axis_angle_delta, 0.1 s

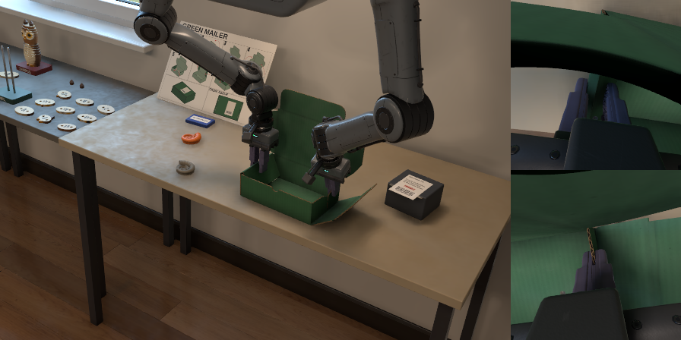R 257 -111 61, 38 0 -93, 1 -100 0, 2. L 228 118 68, 0 -1 -100, -2 -100 1, 20. Base. Camera -1133 -727 973, 73 46 -50, 55 -83 5

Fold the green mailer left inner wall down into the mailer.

right position: 0.1 -0.1 0.0; rotation: 0.17 -0.74 -0.65 0.5; gripper: 0.0
left position: 0.0 0.2 -0.4; rotation: -1.00 0.03 0.00 5.0; gripper: 0.0
base: 0.0 0.0 0.0
